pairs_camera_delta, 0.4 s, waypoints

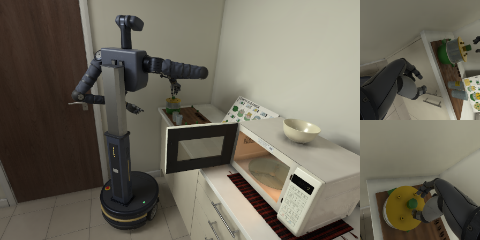R -55 -242 1744, -6 91 41, 43 -35 83, 41, tips 15 18 124, 24 75 125, 6 74 125, -10 41 66, -22 40 58. L -340 -86 1680, 90 37 -23, -19 -16 -97, 10, tips 15 -30 124, 15 -64 125, 6 -44 74, -10 -40 66, -22 -39 59. Base. Camera 701, 6 -91 -41

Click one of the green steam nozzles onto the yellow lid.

R: position x=+47 y=+0 z=+11 rotation rx=-0.2 ry=+3.0 rz=+1.4 grip=-1 thumb thumb_x=+0 thumb_y=+0 thumb_z=+0 index index_x=+0 index_y=+0 index_z=+0 middle middle_x=+0 middle_y=+0 middle_z=+0 ring ring_x=+0 ring_y=+0 ring_z=+0 little little_x=+0 little_y=-1 little_z=+2 | L: position x=+0 y=+0 z=+0 thumb thumb_x=+0 thumb_y=+1 thumb_z=+1 index index_x=+0 index_y=+0 index_z=-1 middle middle_x=+0 middle_y=+0 middle_z=+0 ring ring_x=+0 ring_y=+0 ring_z=-1 little little_x=+0 little_y=+1 little_z=+0 | base forward=+0 left=+0 turn_left=+0.0
